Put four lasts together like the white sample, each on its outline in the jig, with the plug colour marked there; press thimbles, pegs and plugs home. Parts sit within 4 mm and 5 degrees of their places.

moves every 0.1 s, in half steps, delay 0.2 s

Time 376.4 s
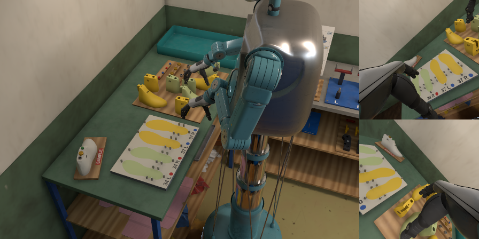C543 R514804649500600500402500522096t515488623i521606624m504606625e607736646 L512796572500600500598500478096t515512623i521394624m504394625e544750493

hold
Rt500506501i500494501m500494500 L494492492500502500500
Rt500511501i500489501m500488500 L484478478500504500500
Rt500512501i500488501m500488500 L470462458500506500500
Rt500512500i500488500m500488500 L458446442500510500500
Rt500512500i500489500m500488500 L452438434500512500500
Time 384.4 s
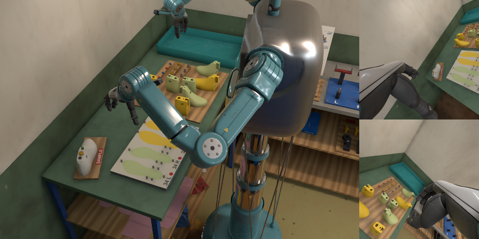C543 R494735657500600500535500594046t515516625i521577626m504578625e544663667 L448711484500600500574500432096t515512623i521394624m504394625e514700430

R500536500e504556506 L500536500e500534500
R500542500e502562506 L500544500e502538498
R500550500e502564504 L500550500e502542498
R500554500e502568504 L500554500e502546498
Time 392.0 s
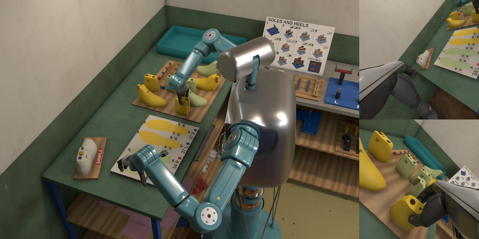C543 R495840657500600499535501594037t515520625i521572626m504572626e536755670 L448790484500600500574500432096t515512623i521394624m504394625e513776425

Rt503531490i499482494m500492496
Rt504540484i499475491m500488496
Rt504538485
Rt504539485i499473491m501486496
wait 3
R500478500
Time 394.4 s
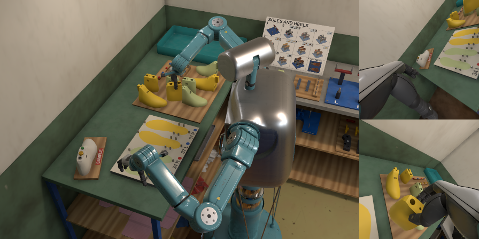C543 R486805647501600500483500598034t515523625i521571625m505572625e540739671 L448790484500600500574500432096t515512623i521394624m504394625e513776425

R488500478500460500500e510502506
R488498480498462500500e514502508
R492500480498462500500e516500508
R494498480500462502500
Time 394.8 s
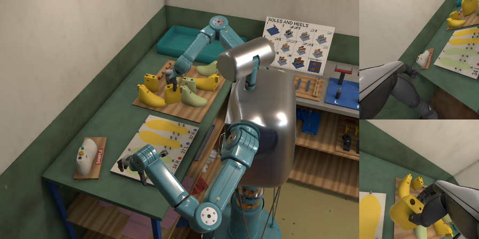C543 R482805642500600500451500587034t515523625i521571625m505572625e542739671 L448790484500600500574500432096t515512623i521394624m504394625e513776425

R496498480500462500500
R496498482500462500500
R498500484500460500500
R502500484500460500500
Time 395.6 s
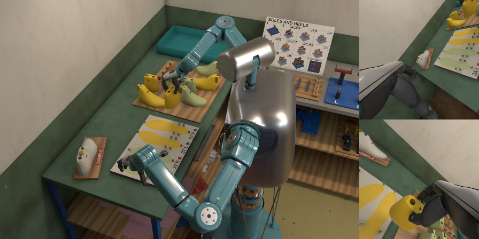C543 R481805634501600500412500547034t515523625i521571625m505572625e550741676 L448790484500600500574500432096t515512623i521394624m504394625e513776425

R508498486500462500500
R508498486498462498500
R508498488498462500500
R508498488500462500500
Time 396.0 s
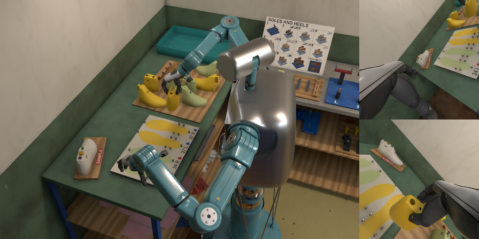C543 R482805631500600501403500523034t515523625i521571625m505572625e556742678 L448790484500600500574500432096t515512623i521394624m504394625e513776425

R508500486500460500500
R506498486500460500500
R508498486500462500500
R508498486500462500500
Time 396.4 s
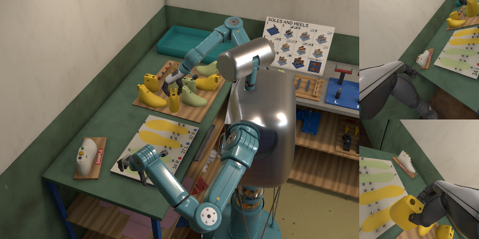C543 R484805628500600501400500494034t515523625i521571625m505572625e561745679 L448790484500600500574500432096t515512623i521394624m504394625e513776425

R508500486498460500500e510498502
R508500488498460500500
R508498488500462500500
R508500486500462498500
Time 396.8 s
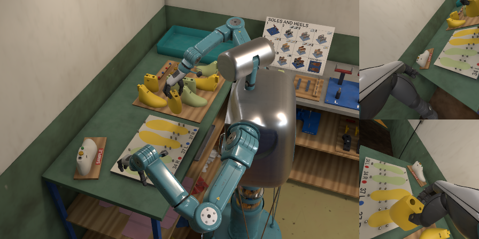C543 R486805625500600500407500462034t515523625i521571625m505572625e563745680 L448790484500600500574500432096t515512623i521394624m504394625e513776425

R508498486500460500500
R508498486500460500500
R508498486500460500500
R508500486500460500500
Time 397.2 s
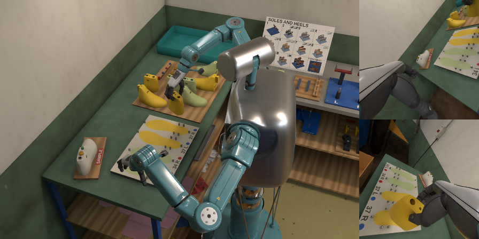C543 R488805622500600500422500438034t515523625i521571625m505572625e563745680 L448790484500600500574500432096t515512623i521394624m504394625e513776425

R508500486500460500500t505539484
R508502488500462500500
R508510488500462500500e478498494
R506538488500468500500e474504494
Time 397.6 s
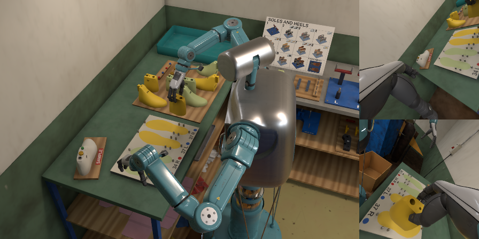C543 R489805619500600500443500418034t515523625i521571625m505572625e560746680 L448790484500600500574500432096t515512623i521394624m504394625e513776425

R504568492500478500500e474518492
R504590496500488498500e472528494
R502594500
R502576500
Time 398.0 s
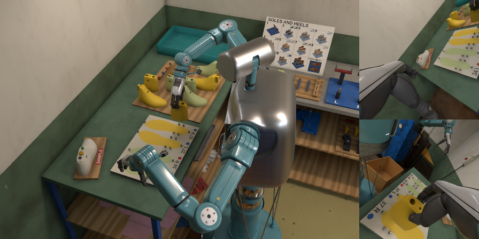C543 R490816617500600500461500408034t516523625i521572625m505572625e555748678 L448790484500600500574500432096t515512623i521394624m504394625e513776425

R500550500
R500522500
R500506500
hold
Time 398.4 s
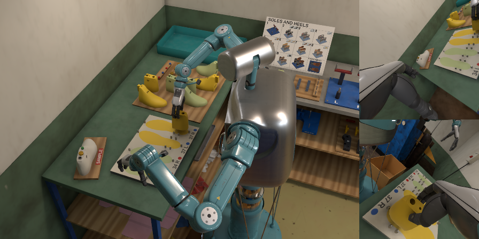C543 R490830617501600500462500408034t516523625i521572625m505572625e551753678 L448790484500600500574500432096t515512623i521394624m504394625e514775425

hold
hold
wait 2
R500508498500498502500
R500520498
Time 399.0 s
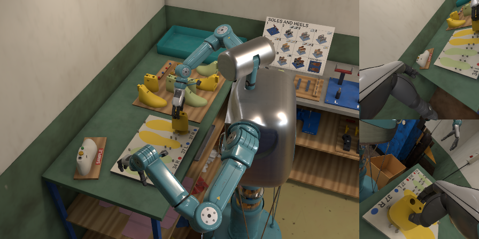C543 R491831617501600500462500408034t516523625i521572625m505572625e551754677 L448790484500600500574500432096t515512623i521394624m504394625e514775425

R500524498500498500500
R500522498
R500516500
R502512500
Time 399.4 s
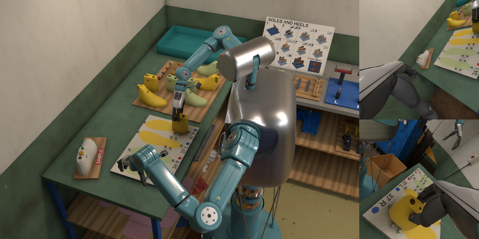C543 R491834617500600500463500407034t516523625i521572625m505572625e550755677 L448790484500600500574500432096t515512623i521394624m504394625e514775425

hold
R500500500
hold
hold
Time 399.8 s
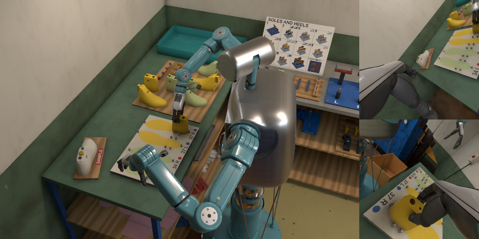C543 R491837617500600500463500407034t516523625i521572625m505572625e549757677 L448790484500600500574500432096t515512623i521394624m504394625e514775425

R500500500t503530490i499480494m500489497
Rt501511498i500493499m500496499
Rt500499500i500501500m500501500
Rt500499500i500501500m500501500
Rt500499500i500502500m500502500
Rt500499500i500502500m500502500
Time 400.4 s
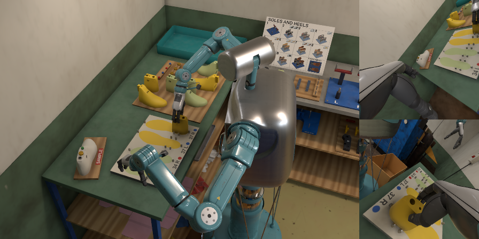C543 R491837617500600500463500407037t516521625i521573626m504573626e549757677 L448790484500600500574500432096t515512623i521394624m504394625e514775425

Rt500495500i500505500m500505500
Ri500503500m500504500
Rt500498500i500501500m500501500
Ri500498500m500498500
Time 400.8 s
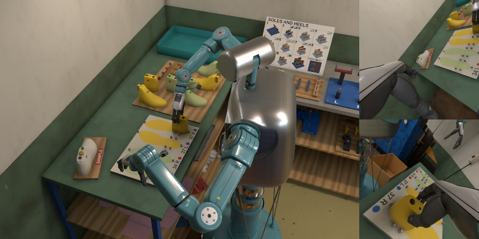C543 R491837617500600500463500407045t516517625i521577626m504577626e549757677 L448790484500600500574500432096t515512623i521394624m504394625e514775425

Rt500501500
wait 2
R500484500t500501500
R500466500e508480504
R500444500e512474504
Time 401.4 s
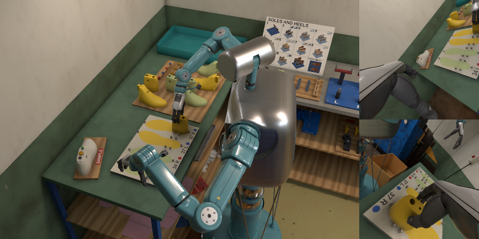C543 R491837617500600500463500407044t516517625i521576626m504576626e549757677 L448790484500600500574500432096t515512623i521394624m504394625e514775425

R500432500e516474504
R500426500e518472504
R502434500
R500448500500500500500
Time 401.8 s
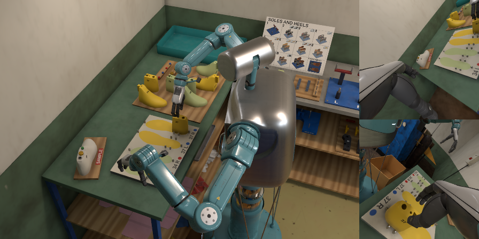C543 R490826617500600500463500407043t516517625i521576626m504576626e552752678 L448790484500600500574500432096t515512623i521394624m504394625e513775425

R498466500
R500484500
R500496500
R500500500
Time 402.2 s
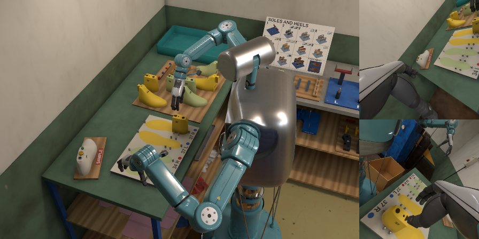C543 R491815617499600500463500407043t516517625i521576626m504576626e554749678 L448790484500600500574500432096t515512623i521394624m504394625e514775425

hold
B500500501
B499498508
B497496522
B494493538
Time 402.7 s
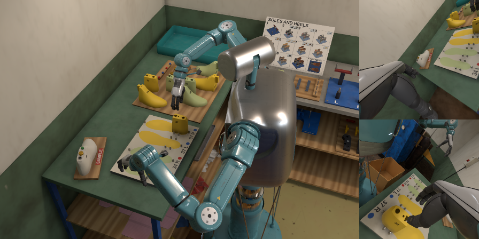C543 R490814617500600500463500407043t516517625i521576626m504576626e554748678 L449790483500600500574500432096t515512623i521394624m504394625e514775425

B492490551
B492488560
B491487566
B491486569
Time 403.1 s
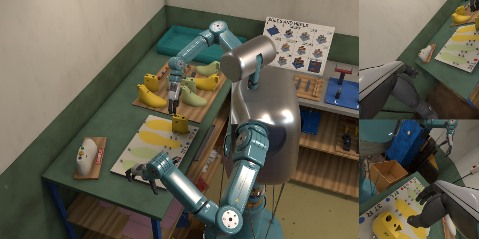C543 R486814610500600500473500404043t516517625i521576626m504576626e543748678 L458790472500600500580500441096t515512623i521394624m504394625e530775422

B491486568
B491488562
B492490553
B494492541
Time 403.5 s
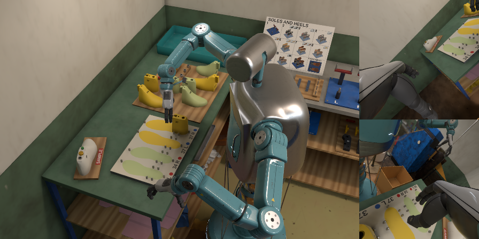C543 R479814593500600500496500400043t516517625i521576626m504576626e521748673 L484790453500600500592501461096t515512623i521394624m504394625e561775420

B497495526
B499498511
hold
hold
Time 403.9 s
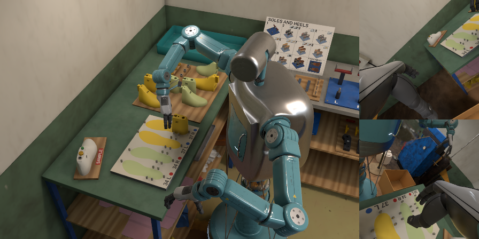C543 R477814584500600500507500400043t516517625i521576626m504576626e508748667 L498790446499600500596501471096t515512623i521394624m504394625e581775422

hold
hold
R496500522500502500500t499500500i500501500m500501500
R492500548500504500500
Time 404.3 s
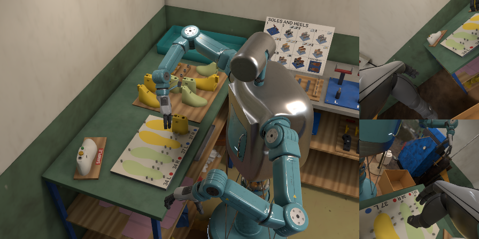C543 R477814584500600500507500400043t516517625i521576626m504576626e508748667 L497790446500600500596500471096t515512623i521394624m504394625e581775422

R488500576500508500500
R484500594500510500500
R482500606500510500500
R483500610500510500500
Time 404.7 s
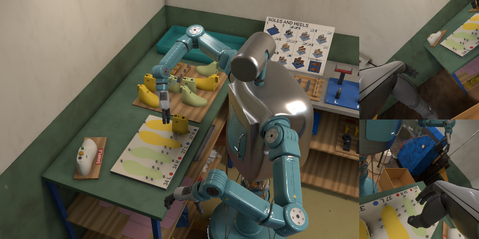C543 R475814596499600500503500400044t515517625i521577626m504577626e514751672 L497790446500600500596500471096t515512623i521394624m504394625e581775422

R487502610502510500500
R491500610502510500500
R497500612500510498500
R503500612500510498500
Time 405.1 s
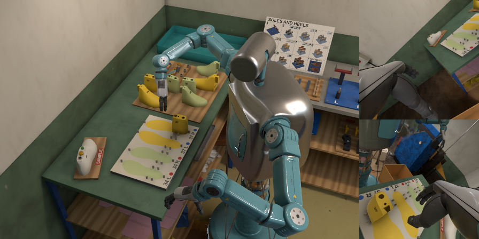C543 R472814619499600500496500400044t515517625i521577626m504577626e527755681 L497790446500600500596500471096t515512623i521394624m504394625e582775422

R511502610502512500500
R517500610502512500500e554518512
R523500608502510500500e552522508
R530500606502510500500e550520508
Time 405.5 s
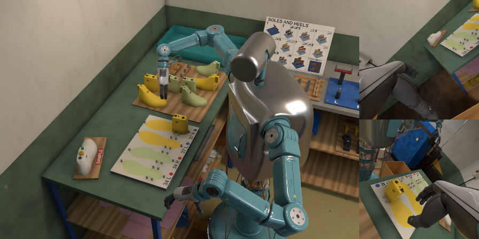C543 R474814643499600499488499401044t515517625i521577626m504577626e539758685 L497790446500600500596500471096t515512623i521394624m504394625e582775422

R536500604502512500500e548516506
R544502602500512498500e544516504
R548500600500510498500e546516500
R552500598502510500500
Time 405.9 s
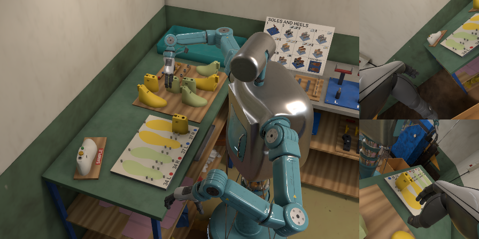C543 R480814666499600500480499402044t515517625i521577626m504577626e551762687 L497790446500600500596500471096t515512623i521394624m504394625e581775422

R558502594502510500500
R562504590502510498500
R560514586502510498500
R556530580502510498500
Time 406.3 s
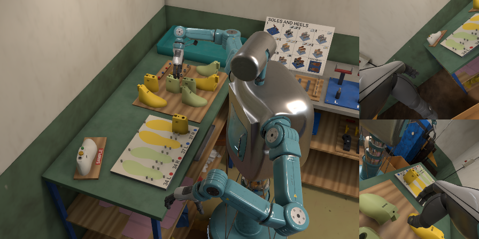C543 R491815684499600499473499404044t515517625i521577626m504577626e560765687 L498790446500600500596500471096t515512623i521394624m504394625e582775422

R540550560
R524562536500504500500
R510556518
R504540506e496514498
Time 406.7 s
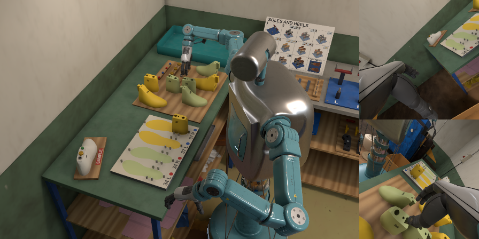C543 R503823701500600499467499406044t515517625i521577626m504577626e564766687 L497790446500600500596500471096t515512623i521394624m504394625e582775422

R502522502
R500508500
hold
hold
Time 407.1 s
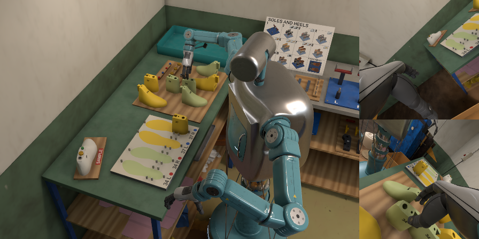C543 R504830703500600499466499406044t515517625i521577626m504577626e563769686 L497790446500600500596500471096t515512623i521394624m504394625e582775422

hold
R500514500
R502530500502500498500
R500538500
R500536498
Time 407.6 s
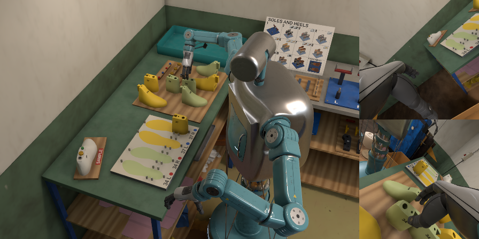C543 R503830702500600500466500406044t515517625i521577626m504577626e563769686 L497790446500600500596500471096t515512623i521394624m504394625e582775422

R500528500
R500520500
R500512500
hold
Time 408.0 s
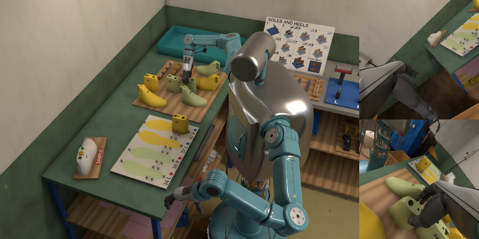C543 R504838702501600500466501406044t515517625i521577626m504577626e561770686 L497790446500600500596500471096t515512623i521394624m504394625e582775422

hold
Rt500504500i500496500m500497500
Rt500509500i500490500m500491500
Rt500513500i500487500m500487500
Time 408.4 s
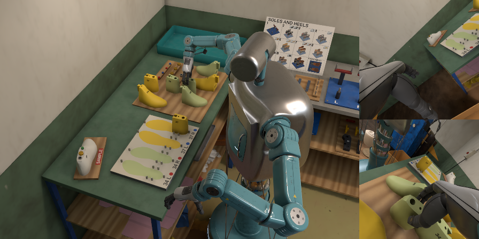C543 R504840702500600500466501406044t515518625i521577626m504577626e561770686 L497790446500600500596500471096t515512623i521394624m504394625e582775422

Rt500509500i500495500m500490500
Rt501516496i500491497m500497498
Rt503531489i499482493m500493495
Rt505541483i499475491m500489494
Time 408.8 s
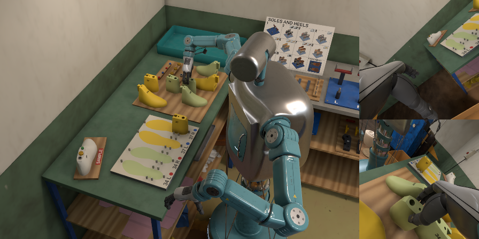C543 R504840702500600500466501406034t515521626i521570627m504570627e561770686 L497790446500600500596500471096t515512623i521394624m504394625e582775422

Rt504539484i499475491m500488495
Rt505539483i499473490m500485495
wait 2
R500476500
R500450500
